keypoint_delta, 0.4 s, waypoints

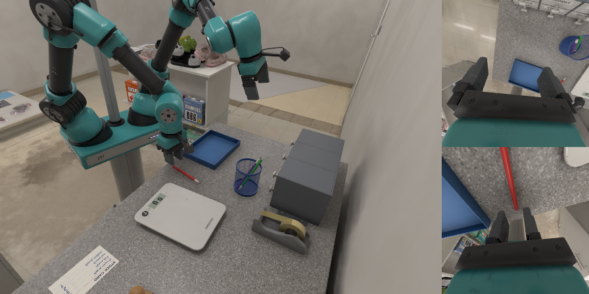R -138 534 680, 1 100 0, -63 1 -78, 30. L 142 296 777, 35 93 10, -42 25 -87, 94. Camera 1480, 3 58 82, 100 -6 0

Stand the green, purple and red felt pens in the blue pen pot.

R499528499500500498500499498 L501500500498500500499500500
